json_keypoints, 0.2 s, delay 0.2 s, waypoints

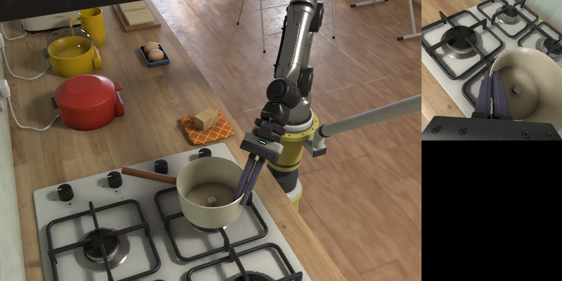R 335 357 110, 57 42 -71, 67 -74 10, 3. Camera 644 949 849, -28 -70 -66, -93 37 1
{"arm": {"points": [266.4, 306.1, 194.5, 327.2, 365.2, 108.8, 342.3, 348.4, 111.0]}}

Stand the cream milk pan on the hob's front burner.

{"arm": {"points": [266.2, 305.7, 195.6, 316.8, 376.1, 108.4, 352.6, 336.4, 113.8]}}
